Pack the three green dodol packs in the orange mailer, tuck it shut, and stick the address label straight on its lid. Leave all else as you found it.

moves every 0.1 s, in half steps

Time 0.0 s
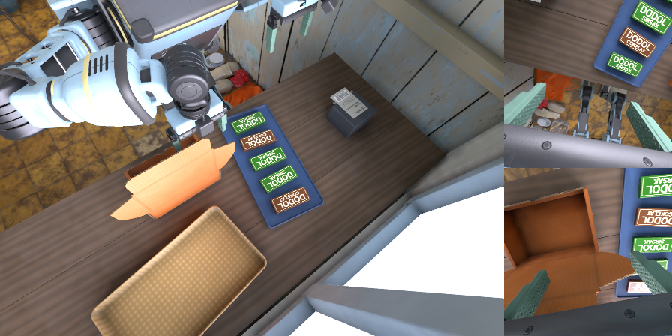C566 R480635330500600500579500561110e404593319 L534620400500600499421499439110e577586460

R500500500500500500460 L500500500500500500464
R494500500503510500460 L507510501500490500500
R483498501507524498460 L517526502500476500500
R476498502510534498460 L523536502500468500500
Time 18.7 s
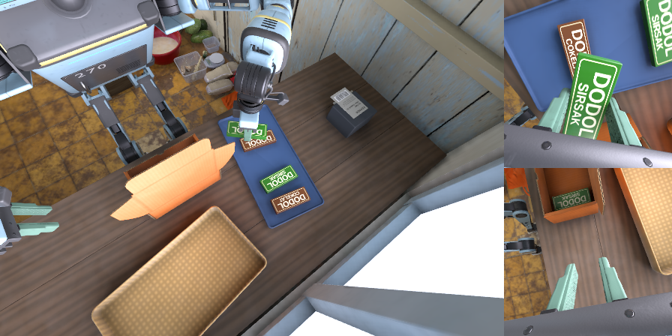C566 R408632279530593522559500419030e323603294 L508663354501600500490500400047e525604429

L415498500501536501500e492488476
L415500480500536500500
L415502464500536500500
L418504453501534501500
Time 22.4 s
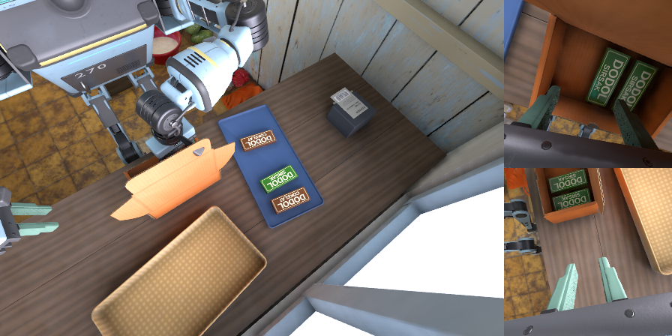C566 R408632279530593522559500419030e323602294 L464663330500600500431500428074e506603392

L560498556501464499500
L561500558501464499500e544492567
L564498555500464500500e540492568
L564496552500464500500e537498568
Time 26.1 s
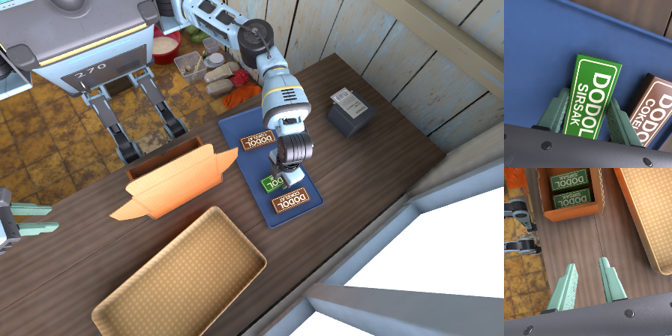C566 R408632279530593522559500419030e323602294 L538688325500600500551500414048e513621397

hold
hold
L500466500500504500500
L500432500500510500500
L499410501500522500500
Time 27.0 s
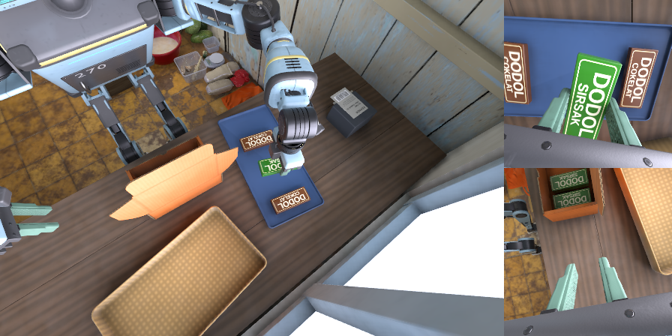C566 R408632279530593522559500419030e323602294 L534665329500600500523500403047e516608404

L434486559501536501500e530478570
L428494567500536500500
L427492566500538500500
L427496566501538501500
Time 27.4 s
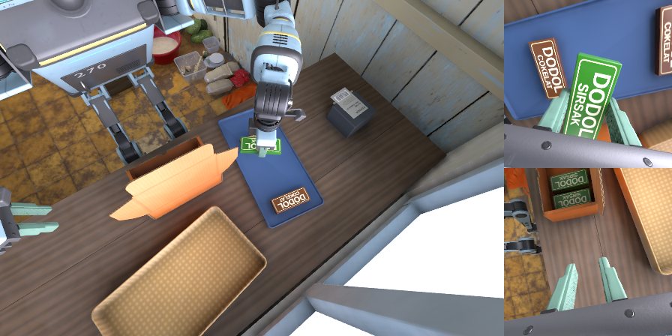C566 R408632279530593522559500419030e323602294 L521663341500600499499499400047e523604419

L427496563501538501500
L424496552501538501500e508494535
L420496535501538501500e500490511
L418500511501536501500e494490486
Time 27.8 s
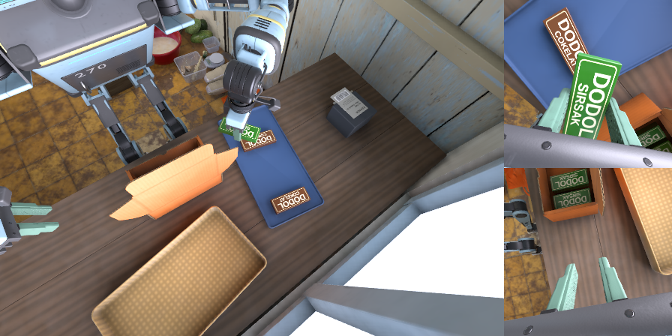C566 R408632279530593522559500419030e323602294 L502662354500600500466500406047e525603427

L416502487501536501500
L417502466500538500500
L418506453500538500500
L422510443501538501500e467496422
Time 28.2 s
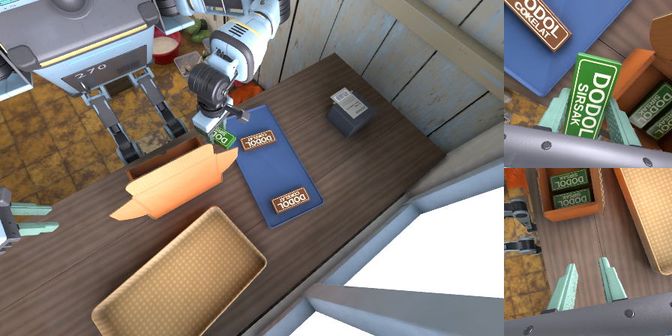C566 R408632279530593522559500419030e323603294 L487662349501600500444500417047e520602415

L427514437501538501500
L432516433499536501500
L439518437499534501500
L465510459500522500500
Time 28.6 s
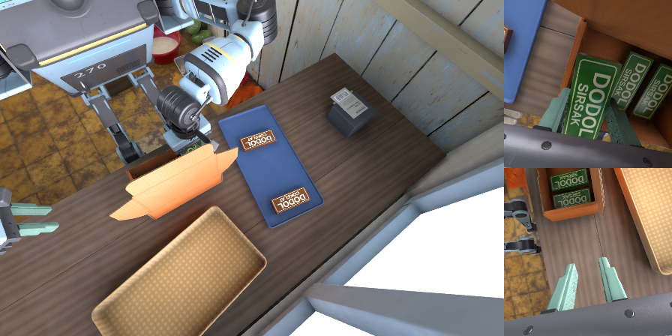C566 R408632279530593522559500419030e323602294 L470666333500600500422500438047e511604398

L488502486
L500498500
hold
hold
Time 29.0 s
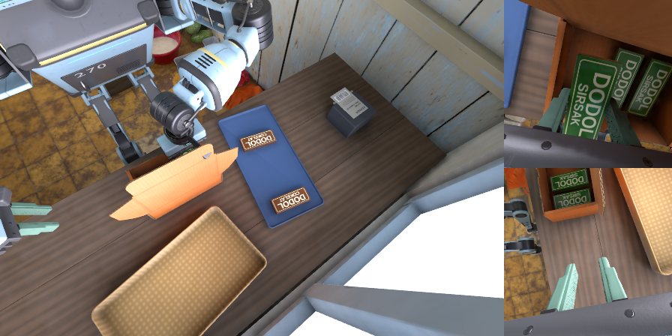C566 R408632279530593522559500419030e323602294 L468666332500600501419500441047e510605395

hold
hold
hold
L501500501
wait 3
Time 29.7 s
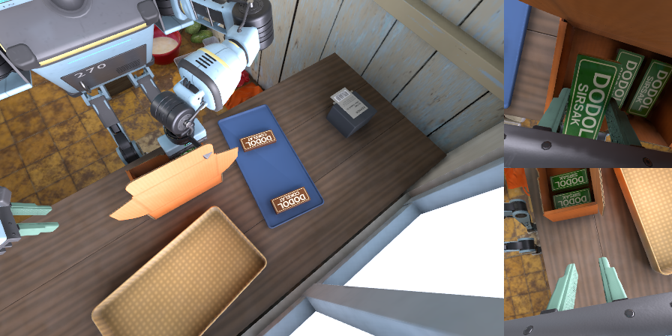C566 R408632279530593522559500419030e323602294 L468666332500600500420500441047e510605396

L510522490500506500500
L518544481499510501500
L514560485e500530492
L504564496500502500500e500524494
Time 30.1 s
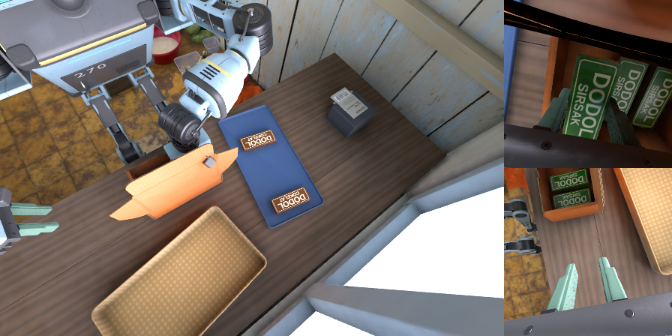C566 R408632279530593522559500419030e323602294 L471675329499600500417500444047e510609394

L500562500
L500556500
R500500500 L500542500
L499526501500500500507
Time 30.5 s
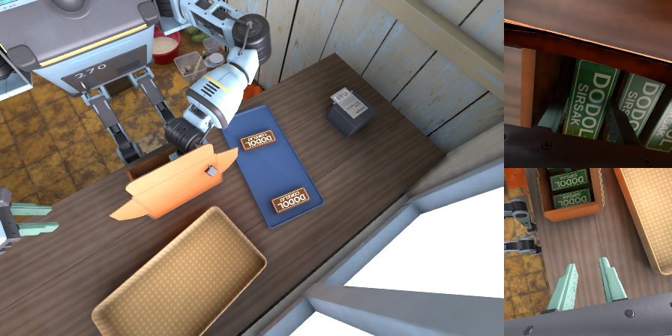C566 R408632279530593522559500419030e323602294 L471687329500600501417500444047e510615393

L499510499
hold
L500500500
hold
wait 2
